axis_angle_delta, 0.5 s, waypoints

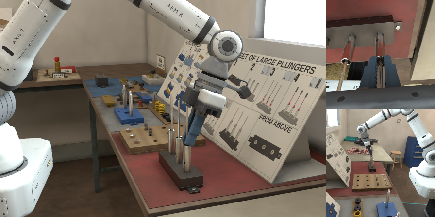R 541 -120 106, -37 -7 -93, 19 -98 0, 11. Camera 403 -899 392, 10 96 -26, 99 -11 -2

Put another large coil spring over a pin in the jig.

position: 0.1 0.0 0.1; rotation: -0.46 -0.89 0.02 0.1; gripper: 2.4
